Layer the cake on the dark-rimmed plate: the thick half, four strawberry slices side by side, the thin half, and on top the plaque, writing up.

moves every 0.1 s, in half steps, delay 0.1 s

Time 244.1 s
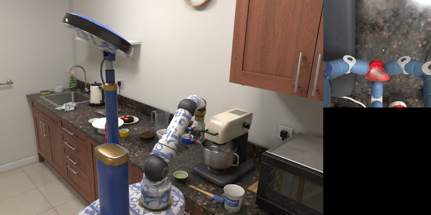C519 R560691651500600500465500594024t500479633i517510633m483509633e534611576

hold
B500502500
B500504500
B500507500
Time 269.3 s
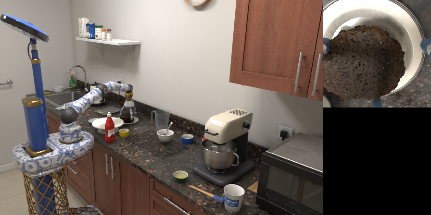C519 R428711823500600500599500487141t500421647i567539647m432539647e385635755

R490500499
hold
R498498499t500499500
hold
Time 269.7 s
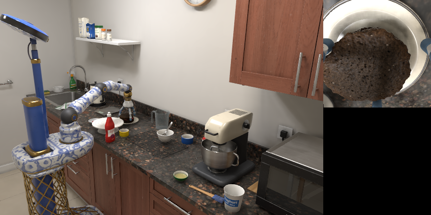C519 R426711823500600500599500487140t500422647i567539647m432539647e385634755

hold
R498488499
R496472499
R492454498
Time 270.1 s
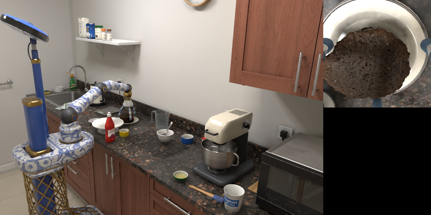C519 R426708823500600500599500487140t500422647i567539647m432539647e384632754

R491444494500498500500t500503500i498499500m503499500
R491444471500488500500t500508500i493496500m507496500
R491446444500478500500t500511500i490494500m510494500
R488440414500468500500t500510500i491494500m510494500
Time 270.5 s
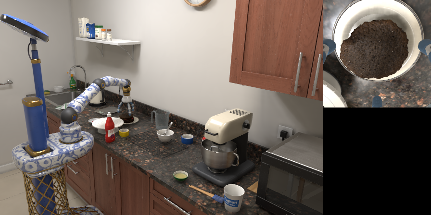C519 R424696817500600500600500496125t500429647i561535647m439535647e381620748

R487436397499460502500t500507500i491494500m510494500
R487436387498456501500t500505500i490494500m510494500
R490436385498454501500t500505500i490495500m510494500
R490434385498454501500t500506500i490495500m510494500
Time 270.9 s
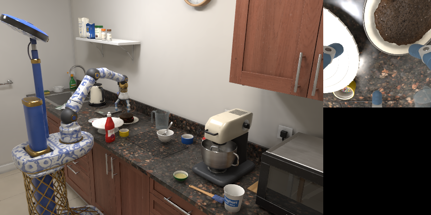C519 R422683793501600501596499527101t500438647i549528647m451528647e376598729

R488434385498456501500t500507500i490494500m510494500
R488436385498456501500t500508500i490494499m509495499
R490438385498454501500t500509500i496497500m504498500
R490444383498454501500t500509500i497498499m503498499
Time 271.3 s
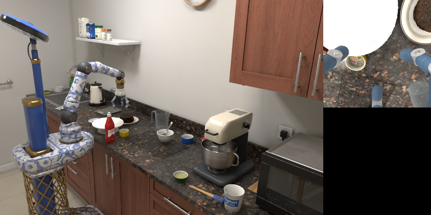C519 R419669768501600501582499558079t500447647i539522646m461522646e367586709

R489450379498454501500t500508499
R488462377498454501500t500502499i495497499m506497498
R487472372498454501500t500511498i484491496m516491496
R487484372498454501500t500502500i499500500m501500500
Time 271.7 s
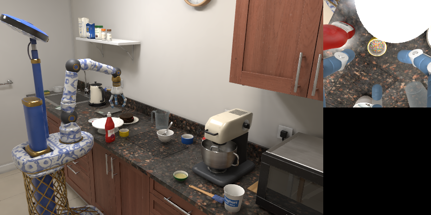C519 R417660742501600501557499582065t500455646i533519645m467519644e353581692

R489494375498454501500t500510499i493496498m507496499
R491500390498460501500t500498500i508505502m492505502
R493504411498468501500i506504501
R496506439498480501500i507504501m493504501
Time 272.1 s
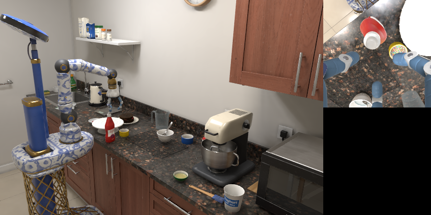C519 R414660718501600501531499595064t500459646i534520646m466520645e342580683

R498506462498490501500
R499504481498496501500
hold
hold
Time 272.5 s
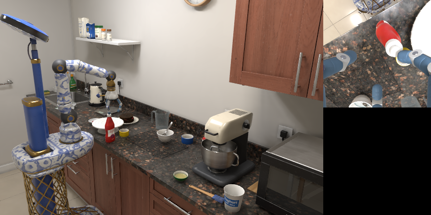C519 R414661712500600500526500597069t500457646i537522646m463521646e341580682

R502500501500500500500
hold
hold
B500498500
B500495500
